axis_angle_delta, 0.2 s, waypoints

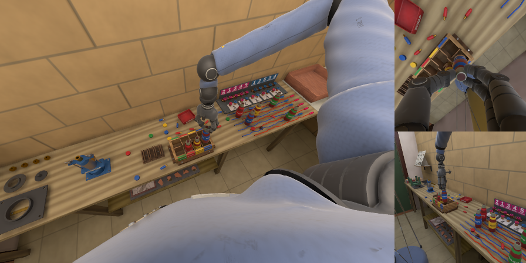R 552 -190 1062, -2 -1 -100, -66 -75 2, 14, tips 0 -20 176, 15 17 178, -15 16 177. Base. Head -15 57. Camera 125 -25 1725, 52 -14 -84, -26 -97 0

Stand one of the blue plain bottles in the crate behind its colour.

position: 0.0 -0.1 -1.6; gripper: 0.0; thumb: 0.0 1.6 -0.7; index: 0.0 -1.4 -0.6; middle: 0.0 -1.2 -0.5
